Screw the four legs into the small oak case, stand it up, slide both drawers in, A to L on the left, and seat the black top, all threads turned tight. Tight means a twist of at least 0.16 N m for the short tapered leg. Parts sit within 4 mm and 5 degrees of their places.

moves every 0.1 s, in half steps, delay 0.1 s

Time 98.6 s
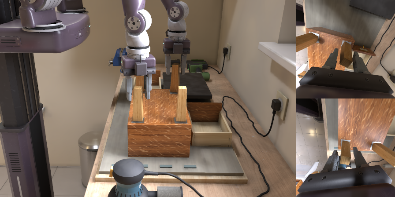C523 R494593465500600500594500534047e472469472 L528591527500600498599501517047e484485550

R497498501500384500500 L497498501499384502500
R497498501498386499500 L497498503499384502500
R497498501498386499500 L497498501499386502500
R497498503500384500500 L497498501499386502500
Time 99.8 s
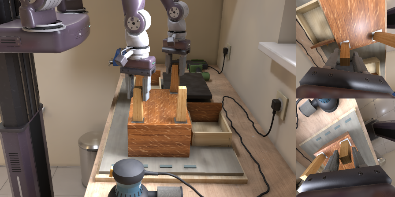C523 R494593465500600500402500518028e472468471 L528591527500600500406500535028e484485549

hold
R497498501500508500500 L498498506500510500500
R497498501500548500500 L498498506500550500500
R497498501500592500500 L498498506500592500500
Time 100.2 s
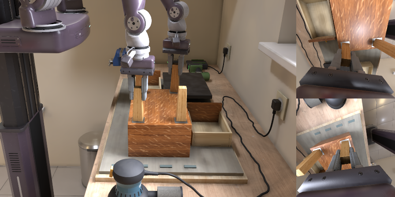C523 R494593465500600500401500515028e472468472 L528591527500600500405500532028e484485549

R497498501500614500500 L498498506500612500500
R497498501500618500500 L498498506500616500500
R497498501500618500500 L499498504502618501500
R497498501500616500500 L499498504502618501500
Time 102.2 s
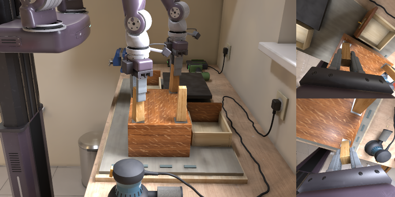C523 R494593465500600500538501407028e472469471 L528591528500600501522501402028e484485549

R499496502500568500500 L497496501496572499500
R499496502500526500500 L497496501
hold
hold
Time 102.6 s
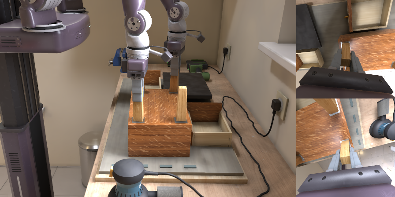C523 R494593465500600501486500401028e472469471 L528591527500600501470501405028e484485549

R497496503498498499519 L497496501498502499519
hold
R497498503500500500500
hold
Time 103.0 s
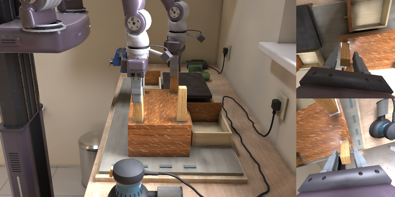C523 R494593465500600500487500401047e472468472 L528591527500600501469501405047e484485549

R497498501500492500500 L497500501498492499500
R497498501500452500500 L497500501498452499500
R497498501500410500500 L497498503500410500500
R497498501500390500500 L497498503499388502500
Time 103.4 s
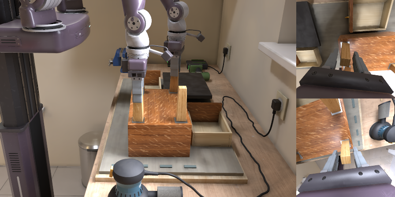C523 R494593465500600500511500401047e472469471 L528591527500600500493500400047e484485550

R497498503500384500500 L497498503499384502500
R497498503500384500500 L497498503500384500500
R497498501500384500500 L497498501500386500500
R497498501500386500500 L497498501500386500500
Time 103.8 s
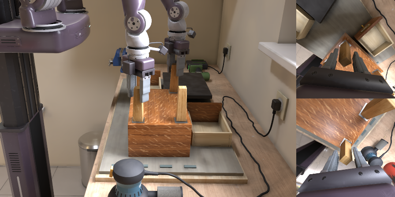C523 R494593465500600500575500434047e472469471 L528591527500600500562500422047e484485550

R497498501500386500500 L497498501500384500500
R499498504500384500500 L497498501500384500500
R499498504500384500500 L497498503500386500500
R497498501500384500500 L497498503499386502500
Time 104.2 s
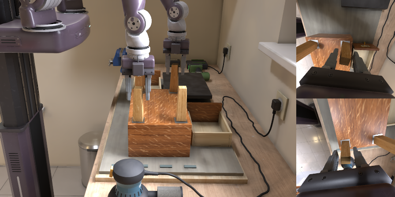C523 R494593465500600500599500514047e472469471 L528591527500600500600500496047e484485550

R497498501500386500500 L499498502499384502500
R497498501500386500500e500502500 L499498502500384500500e507498498
R497498501498384499500 L497500503500384500500
R497498501498384499500 L497498501500384500500
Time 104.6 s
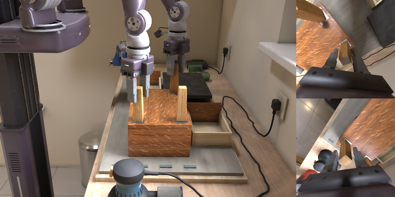C523 R494593465500600500555500584047e472469471 L528591527500600500569500573047e484485549

R497498503500384500500 L497500503500386500500
R499496504500384500500 L497498501500386500500
R497498501500386500500 L497498503498384499500
R497498501498386499500 L497498503498384499500
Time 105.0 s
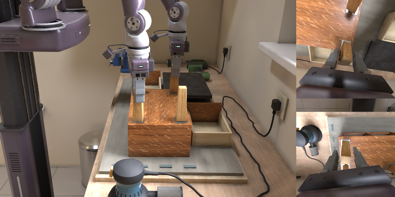C523 R494593465500600500472500596047e472468471 L528591527500600501490499600047e484485549

R497498501498384499500 L497498501500384500500
R497498503500384500500 L497498501500386500500
R497498503499392502500 L497498501500394500500
R497498501500432500500 L497498503500432500500
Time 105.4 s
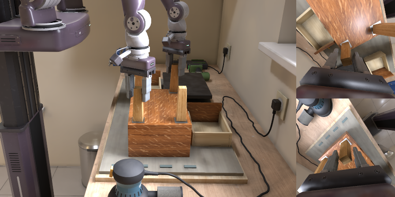C523 R494593465500600500406500533047e472468471 L528591527500600500413500549047e484485549

R499498502 L497498503500474500500
hold
R497498501498500499500
hold
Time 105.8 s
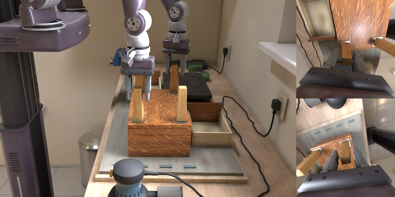C523 R494593465500600501401500513047e472468471 L528591527500600500405500530047e484485549

L499498502
R499498504500502500460 L499498502498500499460
R499498504500500500460 L497498501498500499460
R497498501500500500471 L497498501500500500460
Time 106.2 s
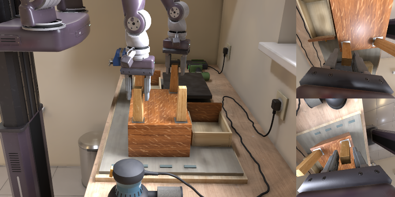C523 R494593465500600500401500513029e472468471 L528591527500600500405500530047e484485549

L499496502500500500490
R497498501500508500500 L499496502500508500490
R497498501500548500500 L499496502500548500490
R497498501500592500500 L499496502501592498500
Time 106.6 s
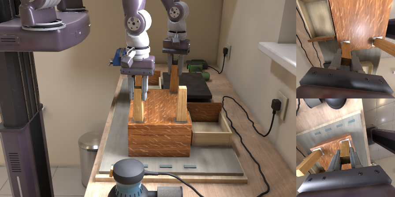C523 R494593465500600500401500515028e472469471 L528591527500600500405500532028e484485549

R497498501500614500500 L497496501501612498500
R497498501500618500500 L499496502500616500500
R497496501500618500500 L499496502500616500500
R497496503500618500500 L497496501501616498500
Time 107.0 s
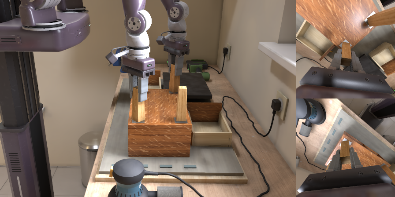C523 R494593465500600500448500586028e472469471 L528591527499600500463500593028e484485549

R497496503500618500500 L497496501501616498500
R497496503501618498500 L497496501498616499500
R497496503501618498500 L497496501498614499500
R497496503500618500500 L497496501499614497500
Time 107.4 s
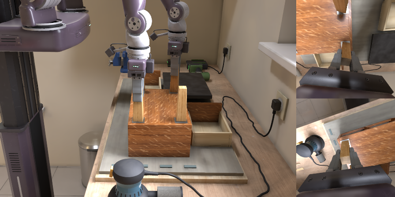C523 R494593465500600500522500598028e472469471 L528591527499600500536500593028e484485549

R497496503500618500500 L499496502499616497500
R497496503501616498500 L499496502498616499500
R497496503498616499500 L499496502499616497500
R497496503498618499500 L497496501499616497500
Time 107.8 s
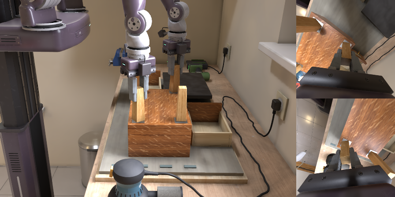C523 R494593465500600500589500546028e472469471 L528591527499600500594500534028e484485549

R497496501501618498500 L497496501498616499500
R499496502500618500500 L497496501500616500500
R499496502498618499500 L497496501498616499500
R499496502498618499500 L497496503498616499500
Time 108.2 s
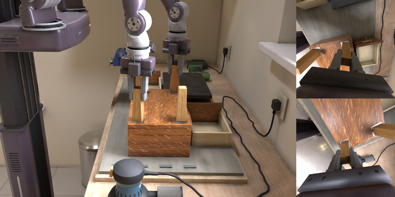C523 R494593465499600500588501452028e472469471 L528591527500600500581501442028e484485549

R499496502500618500500 L497496501499616497500
R499496502498614499500 L497496501498616499500
R499496502498588499500 L497496501498616499500
R499496502500560500500 L497496501498606499500
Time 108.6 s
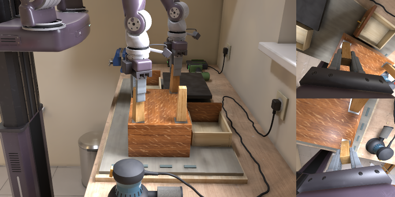C523 R494593465500600500531500405028e472469471 L528591527500600500519500402028e484485549

R499496502500540500500 L499496502498568499500
R499496502498526499500
R499496502498514499500
hold
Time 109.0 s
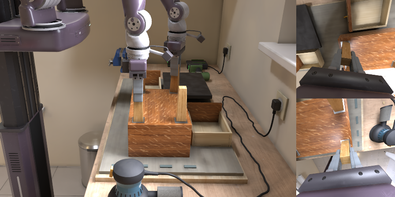C523 R494593465500600500498500400028e472469471 L528591527500600500468500405028e484485550

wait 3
L497494501
hold
hold
L495494503498500499519
hold
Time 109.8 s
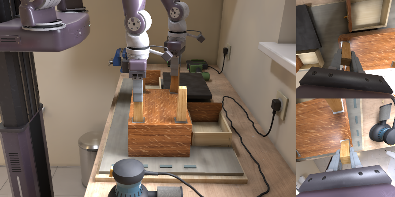C523 R494593465500600500498500400028e472469471 L528591527500600500469500405028e484485550

L495494503500500500500
hold
L499500502500474500500
L499500504500430500500
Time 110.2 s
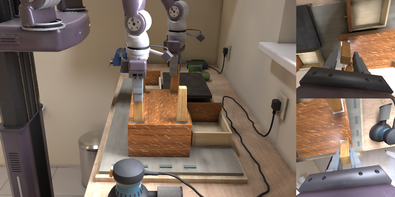C523 R494593465500600500498500400028e472469471 L528590527500600500471500404047e484485550

L497500503500398500500
L497498501500386500500
L497498501500384500500
L497498503500384500500
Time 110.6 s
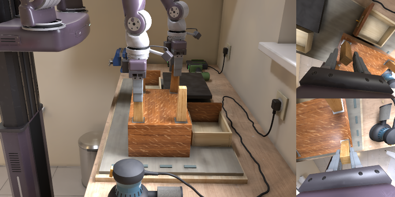C523 R494593465500600500498500400028e472469471 L528591527500600500533500406047e484485550

L499498504498384499500
L499498502500386500500
L497498501500386500500
L497498501500384500500
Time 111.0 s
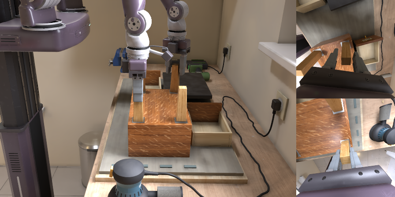C523 R494593465500600500498500400028e472469471 L528590527500600500593500463047e484485550

L497498503500384500500
L497500503499384502500
L497500501498386499500
L499498502500386500500
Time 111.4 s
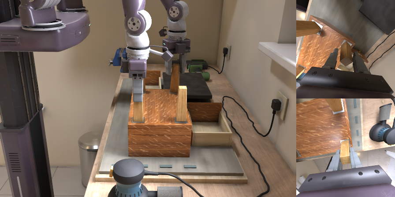C523 R494593465500600500498500400028e472469471 L528591527500600500588500547047e484485550

L497498503500384500500
L497498503500384500500
L499498502498384499500
L499498502498386499500
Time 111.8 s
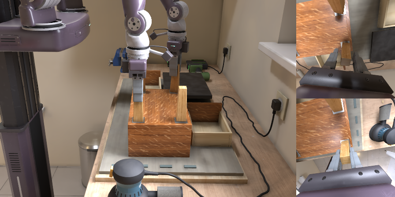C523 R494593465500600500498500400028e472469471 L528591527500600501523499597047e484485549

L497498503500386500500
L497498503499384502500
L497498501498384499500
L499498502500384500500
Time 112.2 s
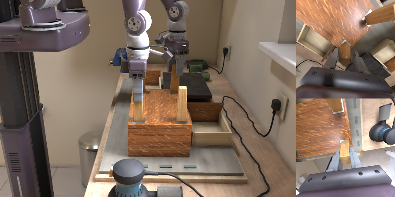C523 R494593465500600500498500400028e472469472 L528591527500600500433500574047e484485550

L497498501500410500460
L497498501500456500460
L497498501500490500465
hold
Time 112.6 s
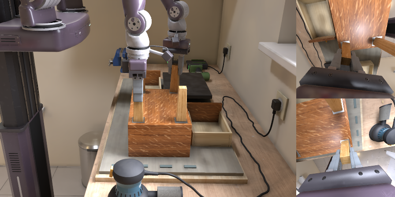C523 R494593465500600500498500400028e472469472 L528590527500600500405500532028e484485550

L497498503500526500500
L497498503500570500500
L497498503500600500500
L497498503500610500500
